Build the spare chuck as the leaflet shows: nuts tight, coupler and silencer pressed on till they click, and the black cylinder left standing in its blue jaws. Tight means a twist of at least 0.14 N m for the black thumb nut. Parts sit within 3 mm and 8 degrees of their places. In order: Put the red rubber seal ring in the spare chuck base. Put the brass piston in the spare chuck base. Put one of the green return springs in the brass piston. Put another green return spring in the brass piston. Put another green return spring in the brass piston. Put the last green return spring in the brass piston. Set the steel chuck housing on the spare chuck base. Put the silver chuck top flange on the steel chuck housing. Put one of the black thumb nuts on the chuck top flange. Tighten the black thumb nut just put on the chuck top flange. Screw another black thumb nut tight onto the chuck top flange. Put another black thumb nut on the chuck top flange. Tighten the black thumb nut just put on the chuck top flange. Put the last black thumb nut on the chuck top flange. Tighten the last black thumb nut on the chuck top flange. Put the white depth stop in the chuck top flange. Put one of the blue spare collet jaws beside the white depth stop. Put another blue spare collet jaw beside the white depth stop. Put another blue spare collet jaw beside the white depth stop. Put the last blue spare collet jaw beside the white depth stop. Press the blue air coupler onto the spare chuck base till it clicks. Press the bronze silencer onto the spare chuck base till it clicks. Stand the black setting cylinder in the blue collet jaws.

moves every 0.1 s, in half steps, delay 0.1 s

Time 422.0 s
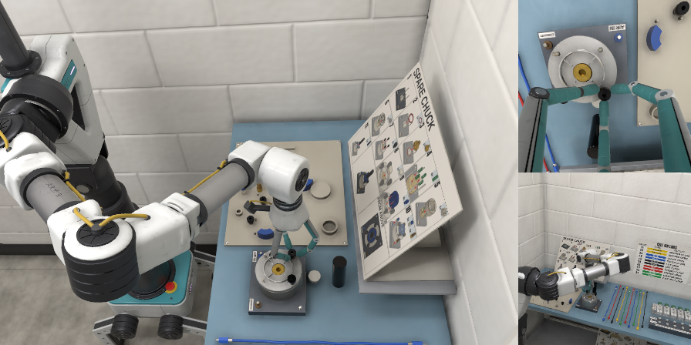C550 R493750395500600500553500585020t500484698i514509699m485507699e426650339

R499496503500346500500
R497496504500346500500e499506498
R497496504500346500500
R497498504500346500500e500500500
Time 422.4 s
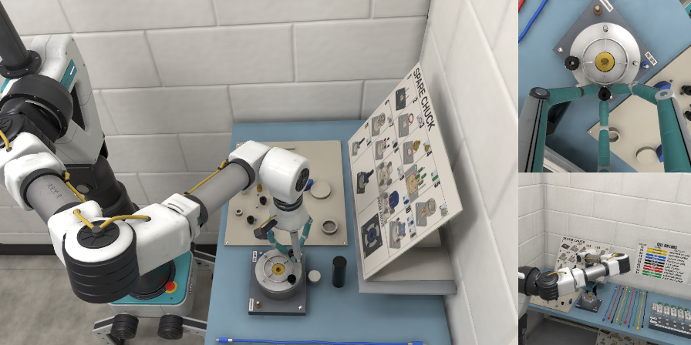C550 R493750395499600500467500595019t500484698i514509699m486507699e426650339

R497498504500346500500
R498498501500346500500
R499498503500346500500e494506494
R496498502500346500500t500502499
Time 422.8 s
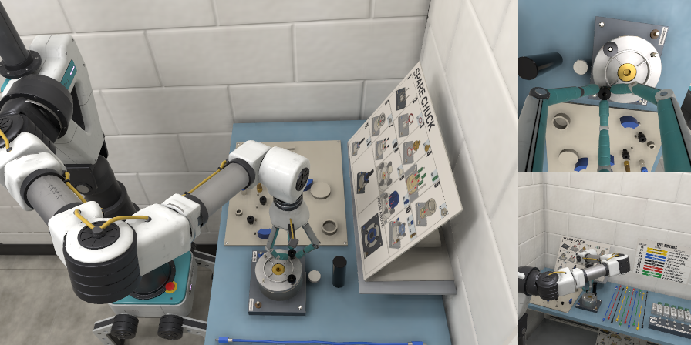C550 R493750395499600500406500533019t500484698i514509699m486507699e426651339

R496496502500346500500e495502496
R496496502500346500500
R497496504500372500500
R497498504500420500500
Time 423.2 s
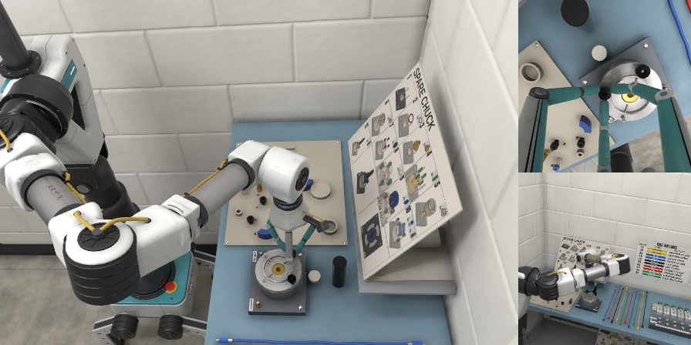C550 R493750395500600500415500448019t500485698i514509699m486507699e426651338

hold
hold
hold
Ri500499499
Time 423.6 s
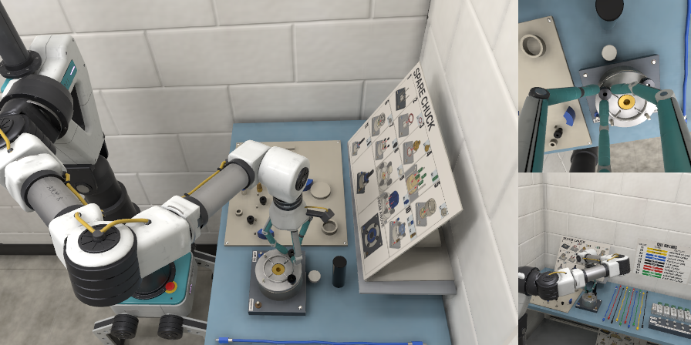C550 R493750395500600500430500429019t500485698i514509699m486507699e426652338

R498498501t500496502i499498500m501500501
Ri497497501m503499501
Rt500496501m504499500
R498498501500506500500i502500500m501500500
R499498503500514500500t500506498i493495497m508496497e501494502
R499498503500538500500t500513497i486491494m515492494
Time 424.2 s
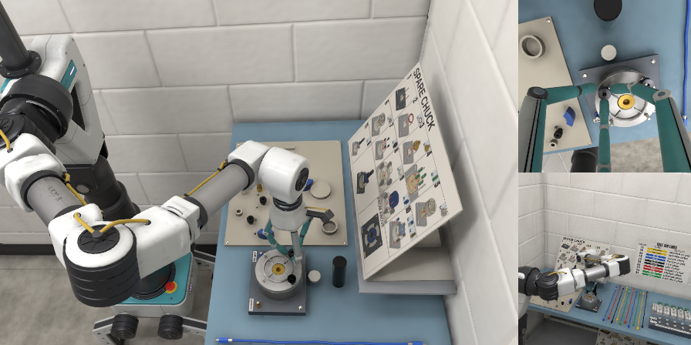C550 R493750395500600500429500430020t500481699i513508700m487507700e426652338

R499496503500562500500t500515495i481489491m520489491
R499496503500594500500t500510497i484491493m516490493
R499496503500616500500t500507498i486493495m513491495e500500500
R499496503499630498500i486494495
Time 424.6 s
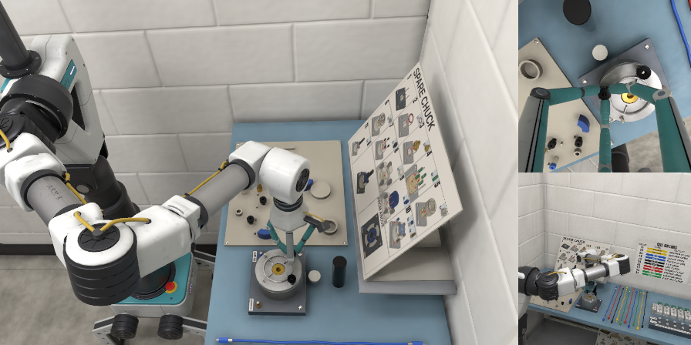C550 R493750395499600500407499462015t500486698i512506699m489507699e426652338

R499496503499634498500e497492499
R498496501499636498500t500508497i484493494m515489493
R498496501500636500500t500510497i482492493m516488493
R498496501500636500500t500512496i481491492m518487491e500500500
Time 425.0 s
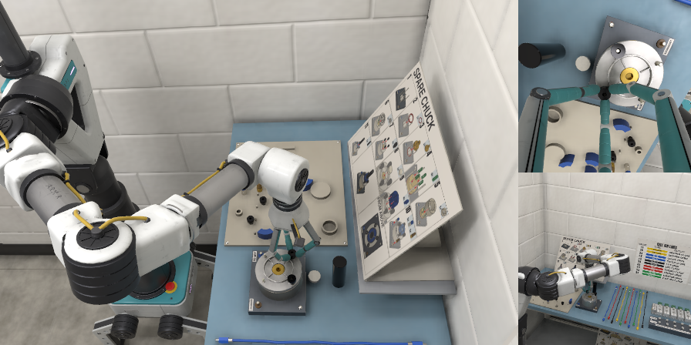C550 R493750395500600500407500538015t500485698i512507699m489507699e426651338

R498496501500636500500i481491492
R498496501498638501500
R498496501498638501500t500511496e500500500
R498496501500638500500e501494502
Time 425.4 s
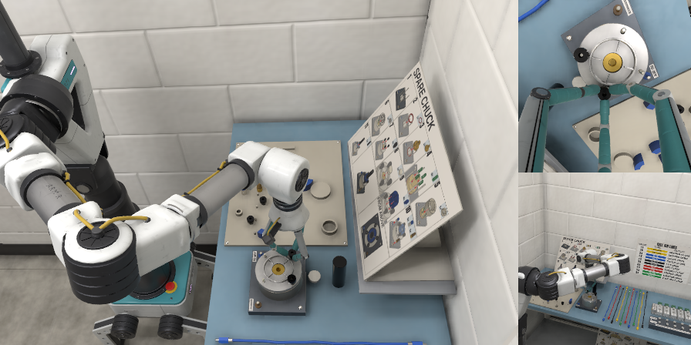C550 R493750395500600500462500593015t500486698i512507699m489507699e426651338

R496496502500636500500
R496496502500636500500
R496496502500636500500e501496502
R496496502500636500500
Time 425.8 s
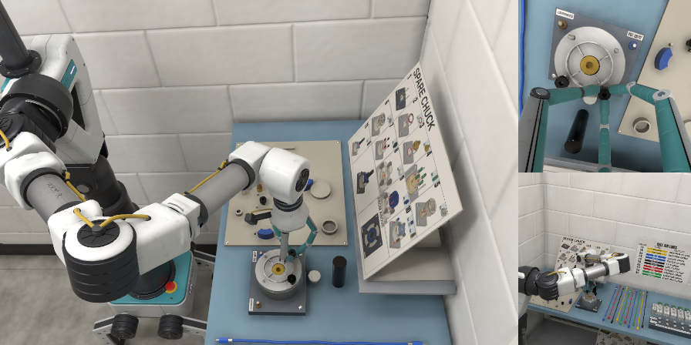C550 R493750395500600500530500595015t500486698i511507699m489506699e426650339

R496496502500636500500
R496496502500638500500e501496502
R496496502498638501500
R496496502498638501500
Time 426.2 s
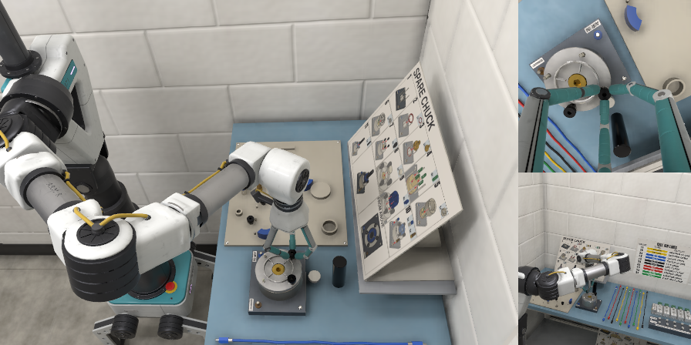C550 R493750395500600500593500536015t500486698i511507699m489506699e426649339

R496496502500636500500e500500500
R496496502500636500500
R496496502500636500500e501496502
R497496504500636500500
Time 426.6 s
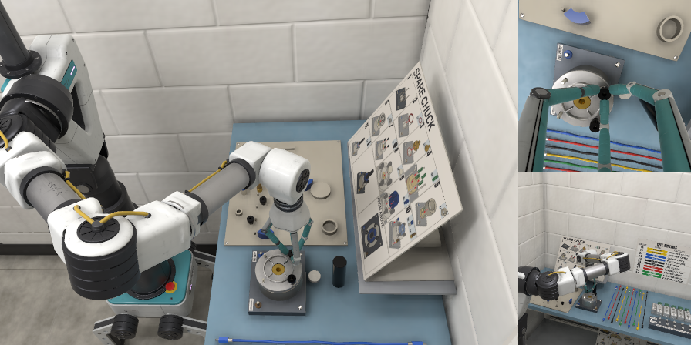C550 R493751395499600500591501458015t500486698i512507699m489506699e426649339

R497496504500636500500
R497496504499638498500e501496502
R497496504499638498500
R497496504498638501500
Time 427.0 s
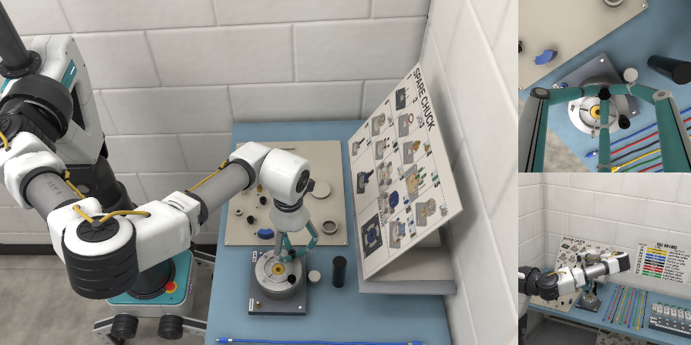C550 R493751395499600500534500406015t500485698i511507699m489506699e426648339

R497496504500628500500e501496502
R497496504500592500500
R497496504499550498500i481492492m519489492
hold
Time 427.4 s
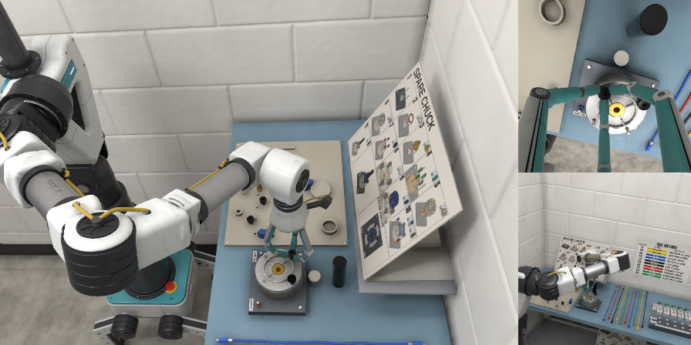C550 R493751395499600500468500405014t500486698i511508699m489506699e427647340

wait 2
Ri481490492m519490492
R499496503500496500500t500506498i490495496m510495496
R499496503500492500500t500501500i500500501m500500501
R499496503500462500500t500499500i501500500m499500500
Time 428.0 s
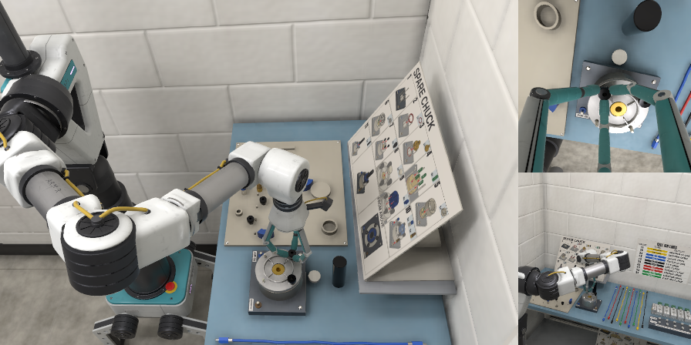C550 R493751395500600500465500407015t500486698i511508699m488506699e427647340

R497498504500418500500t500498500i501500500m499500500
R497498504500378500500i501500499m500500499e499504498
R497498504500356500500
R499496503500348500500t500501500
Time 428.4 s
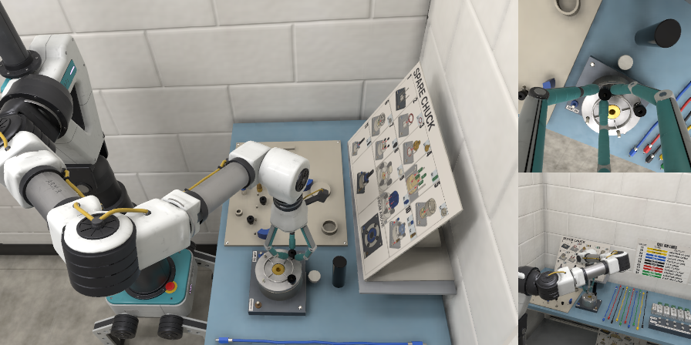C550 R493751395500600500502500400019t500484698i513510699m486507700e427648340

R499496503500346500500t500502500e498510496
R498498501500346500500
R498498501500346500500m502500499e499504498
R496498502500346500500
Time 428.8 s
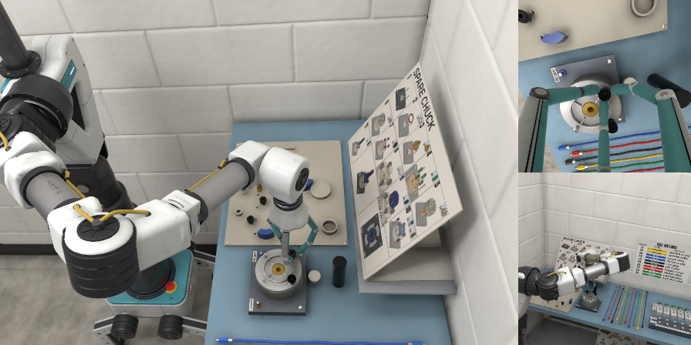C550 R493750395500600500579500438019t500485698i513509699m485507699e426648339

R498496501500346500500
R498498501500346500500m502500500e499506498
R499498503500346500500
R499496503500346500500m503500500
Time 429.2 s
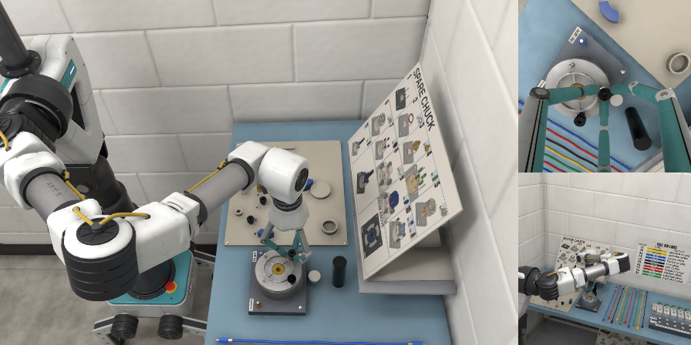C550 R493750395500600500599500512019t500485698i513509699m486507699e426649339

R497496504500346500500t500501499e499504498
R496496502500346500500
R497498504500346500500
R497498504500346500500m502500499e499506498
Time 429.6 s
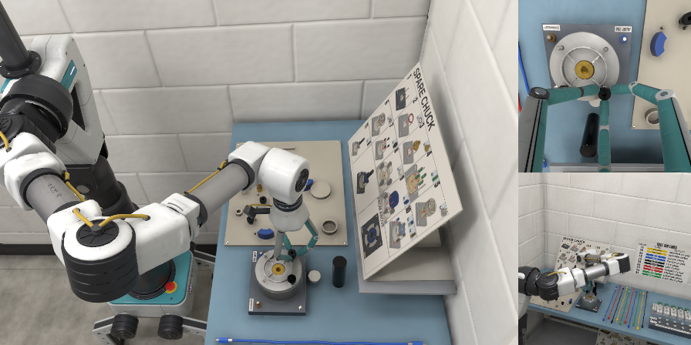C550 R493750395500600500543500590019t500485698i513509699m487507699e426650339

R499498503500346500500t500502500
R499496503500346500500
R497496504500346500500e499504498
R497496504500346500500
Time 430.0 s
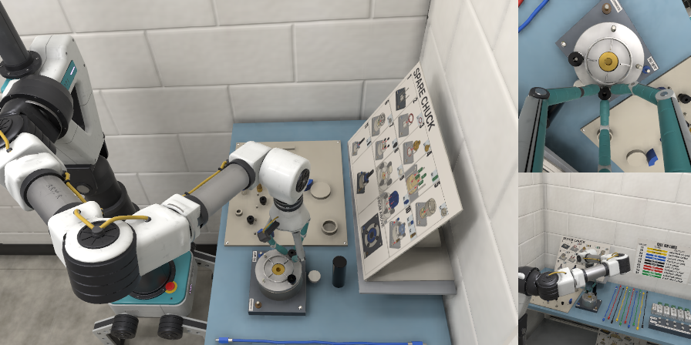C550 R493750395499600501456499590018t500485698i513509699m487508699e426651338

R496498502500346500500m501499500e500500500
R496498502500346500500t500502499
R496498502500346500500
R496496502502346499500e494506494
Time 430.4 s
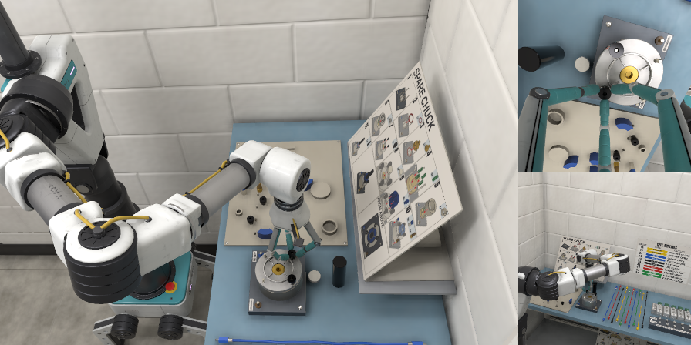C550 R493750395499600500403499522018t500485698i513510699m487507699e426651339

R496498502502346499500m501500500
R499496503502372499500
R499498503499420498500t500502500
R499496503499464498500
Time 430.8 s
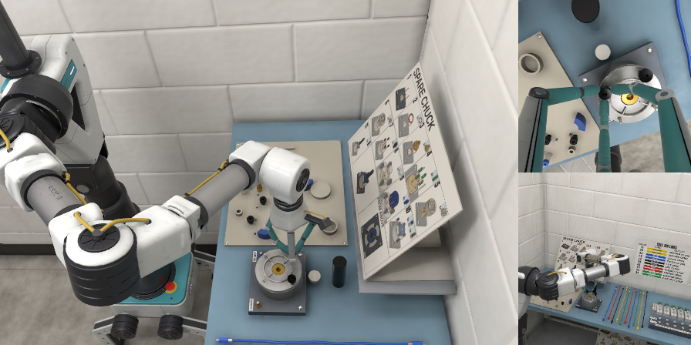C550 R493750395499600501420500440018t500485698i513510699m487507699e426652338

Rm501500499
hold
hold
Rt500497501i500498500m500501500
R496498500500502500500t500496502i498497501m499501501
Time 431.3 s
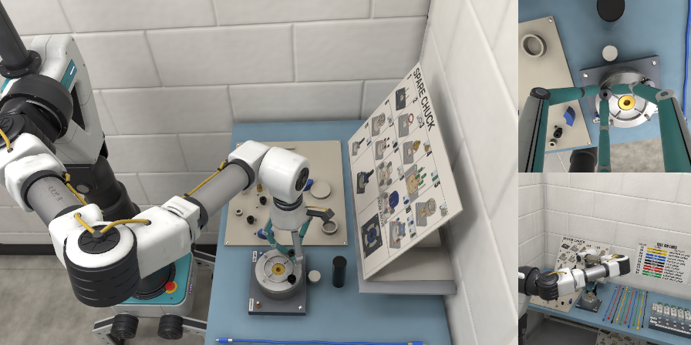C550 R493750395500600500431500428019t500486698i514510699m486507699e426652338

R497498499500506500500
R498498501500514500500t500499500i500499500m501500500e501496502
R499498503500538500500t500506498i493496497m508496497
R497498504500564500500t500512496i486492494m515492494
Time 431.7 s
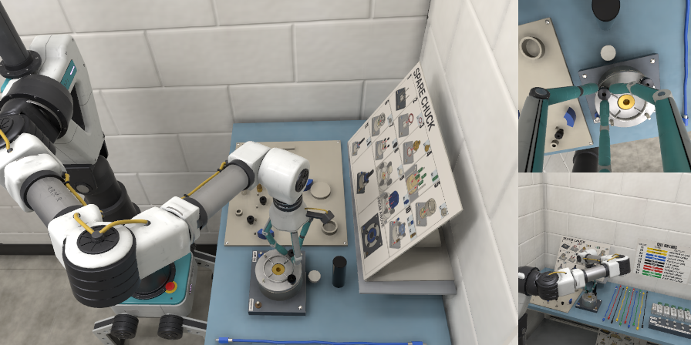C550 R493750395500600500427500432020t500482699i513508700m486508699e426652338

R497496504500594500500t500515495i481489492m518489492e500500500
R497496504500616500500t500510497i484492494m514490495
R497496504500630500500t500510497m513490495e501494502
R499496503498634501500i483493493m514489494
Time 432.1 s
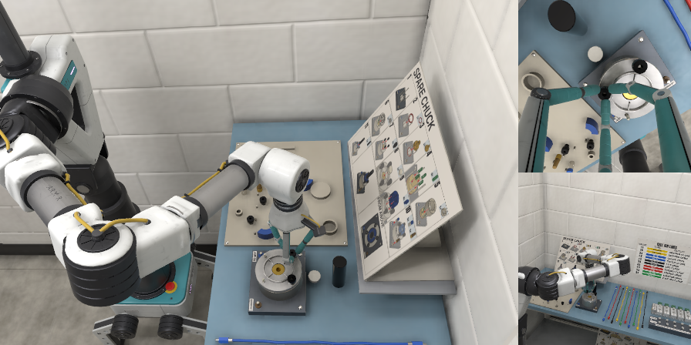C550 R493750395500600500402500479015t500486698i512506699m489508699e426652338

R499496503498636501500t500512496i481492492m515488493
R499496503498636501500t500513496m516488493e500500500
R498496501499638498500
R496496502499638498500e496496497
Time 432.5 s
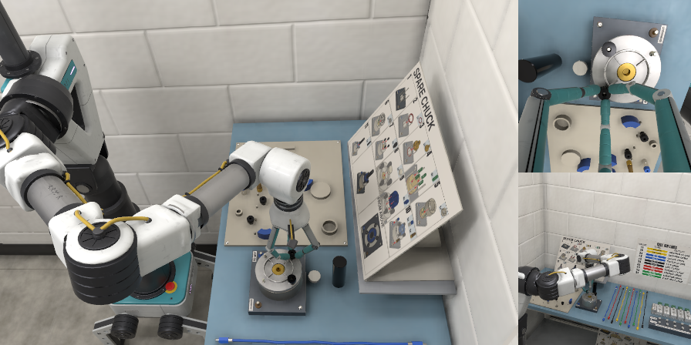C550 R493750395499600500411499546015t500486698i512506699m489508699e426651338

R496496502500638500500
R499496503500636500500e501494502
R499496503500636500500
R498496501498636501500
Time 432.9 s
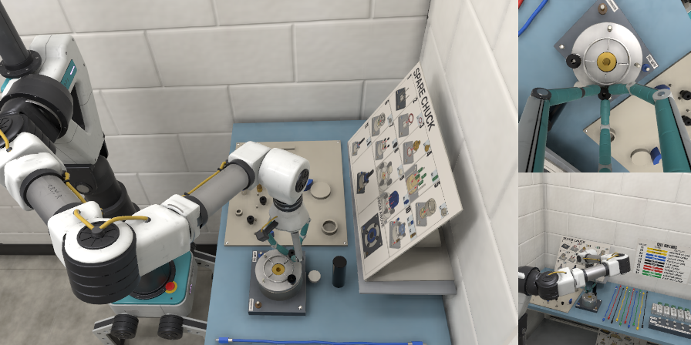C550 R493750395500600500481499598014t500486698i512506699m489508699e426651338

R498496501500638500500e501496502
R498496501500638500500
R496496502500638500500
R496496502500636500500e501496502
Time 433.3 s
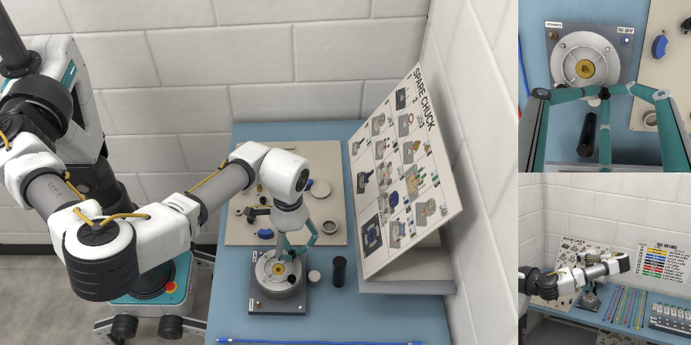C550 R493750395500600500557500582014t500486698i512506699m489508699e426650339

R496498502500636500500
R496496502498636501500
R496496502498638501500
R496496502500638500500t500512496i481492493m517487492e501496502
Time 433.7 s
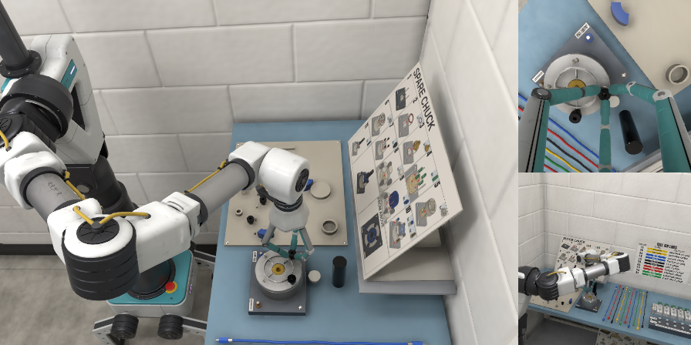C550 R493750395500600500599500517014t500486698i511507699m489508699e426649339

R496498502500638500500
R496496502500638500500
R496498502500636500500e500500500
R496496502500636500500
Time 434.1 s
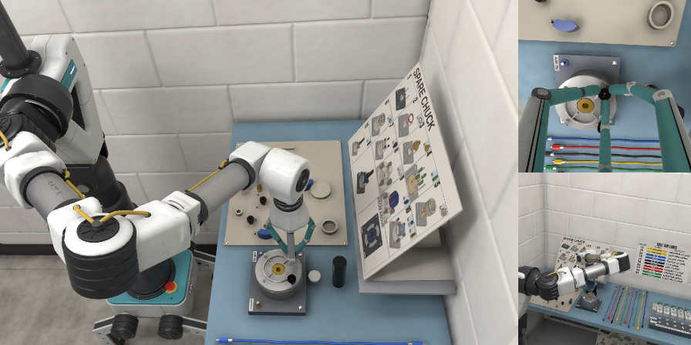C550 R493751395499600500580501441014t500486698i511507699m489508699e426648339

R496496502499636498500e497494499
R496498502500638500500
R496498502498638501500
R497498504500630500500e501496502
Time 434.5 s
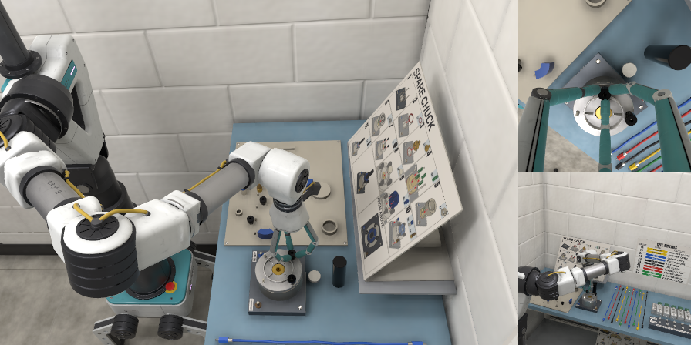C550 R493751395500600500524500403014t500486698i512507699m489508699e426648339

R497496504498592501500
R497496504500550500500
hold
hold
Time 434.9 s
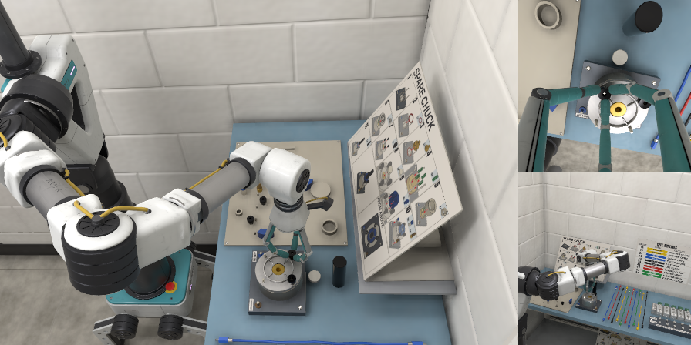C550 R493751395499600500464500407014t500486698i511507699m489508699e427647340

hold
hold
R497496504499494498500t500506498i490496496m508493496
R497496504499482498500t500499500i500500501m501500500
R497496504500442500500i501500500m499500500
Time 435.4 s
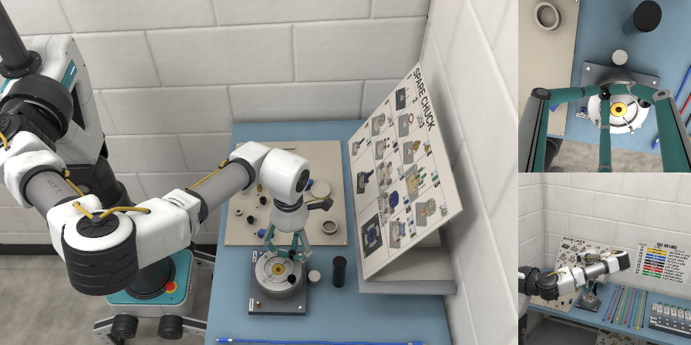C550 R493751395500600500465500406015t500486698i512507699m488508699e427647340

R497498504500400500500t500498500i501500500m499501500e499504498
R496498502500368500500i501500499
R499498503500356500500
R496498502500352500500t500501500e498508496
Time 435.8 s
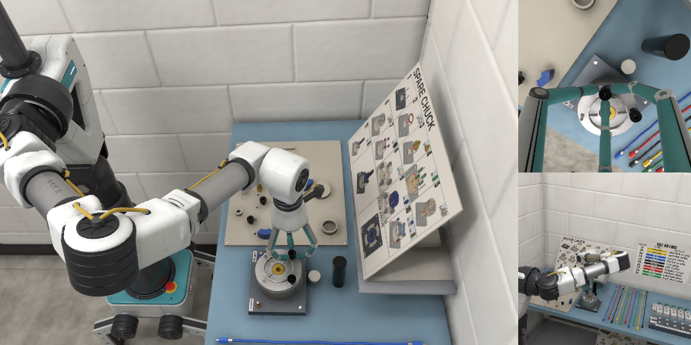C550 R493751395500600500521500402020t500484698i514509699m487509699e427647340

R498498501500352500500
R498496501500352500500
R499496503500352500500e498508496
R498498501500352500500
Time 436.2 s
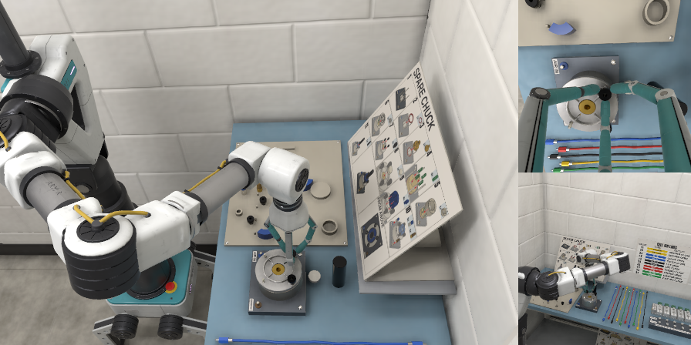C550 R493750395500600500588500452020t500485698i514509699m486509699e426649339

R499498503500352500500e499504498
R496498502500352500500
R497496504500352500500e499504498
R496498502500352500500
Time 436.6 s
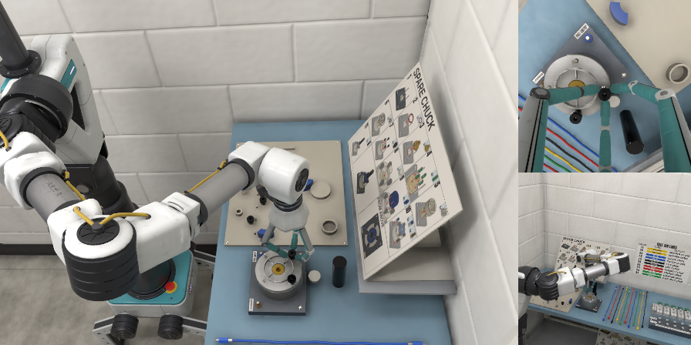C550 R493751395500600500594500535020t500485698i514509699m486509699e426649339

R499498503500352500500e499506498
R499498503500352500500
R499496503500352500500e500502500
R499496503500352500500
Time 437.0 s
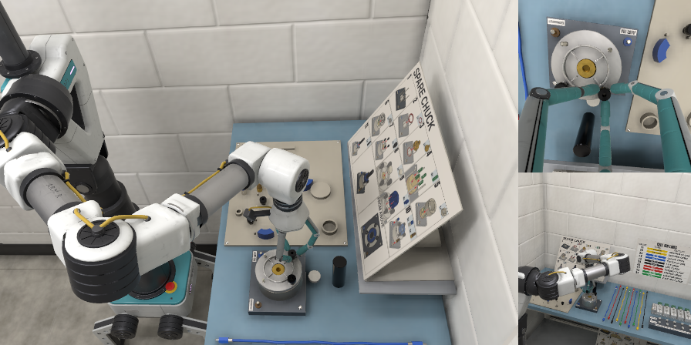C550 R493751395500600500534500594020t500484698i514509699m486509699e426650339

R499496503500352500500e500502500
R497498504500350500500
R497498504500350500500e499504498
R496498502500352500500
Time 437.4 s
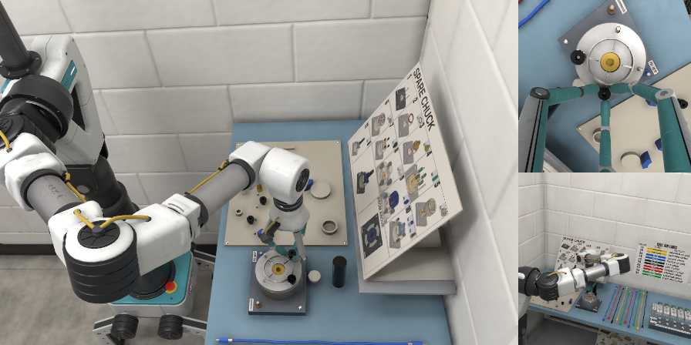C550 R493751395499600500451500587020t500484699i514509699m487509699e426651339

R496496502500352500500e499504498
R496498502500352500500
R496498502500352500500t500502499e495502496
R497498504500352500500
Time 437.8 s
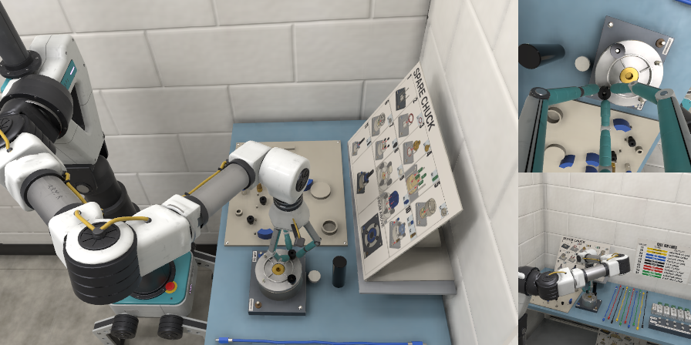C550 R493750395499600500402499519020t500484699i514509699m487509699e426651338

R499498503502360499500
R497498504500398500500e499506498
hold
hold
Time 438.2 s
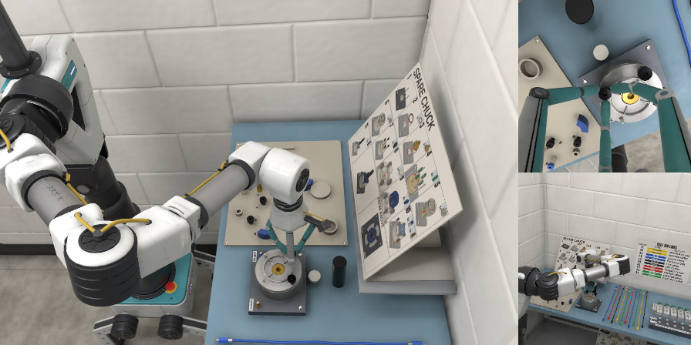C550 R493751395499600500414500449020t500485698i514509699m487509699e426652338

R496496502500496500500t500501500
hold
hold
hold
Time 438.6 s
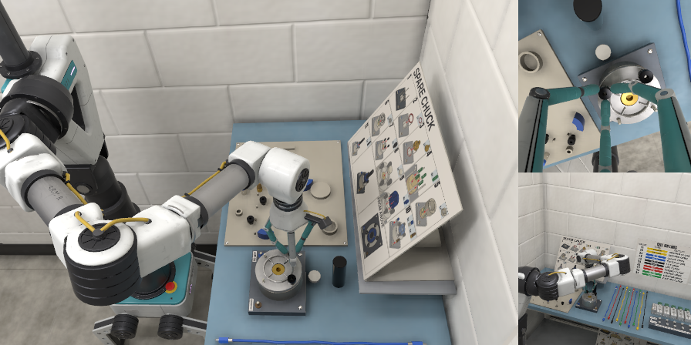C550 R493751395499600500416500445020t500484698i514509699m487509699e426652338

R499498503t500497501i497498500m502497500
R499498503500502500500
R499498503500506500500i501500501m503497501
R499498503500514500500t500502500i497498499m502498499
R499498503500538500500t500508498i490494496m509494496
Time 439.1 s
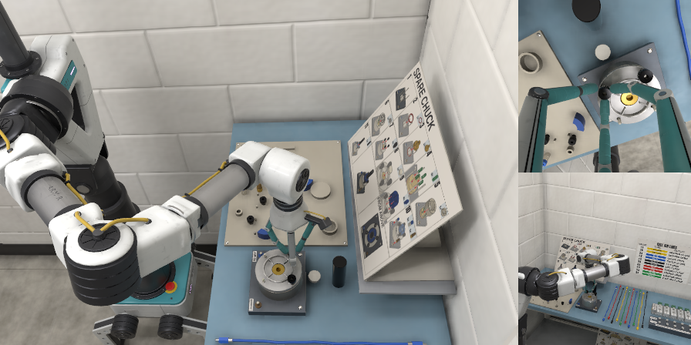C550 R493751395499600500415499447020t500482699i514508700m488507700e426652338

R499498503499562498500t500513496i483490493m516491493e500498500
R499496503499594498500t500510496m514491494
R499496503499616498500
R498496501500630500500i484492494m514490494e500500500
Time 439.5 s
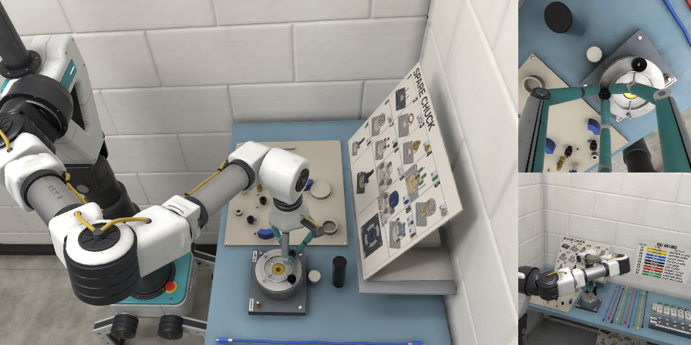C550 R493751395500600500402500483015t500486698i513507699m489508699e426652338

R498496501500634500500t500510497i483492493m515489493
R499496503500636500500t500511497i482491493m516488493e501496502
R499496503500636500500
R498496501500636500500e501496502
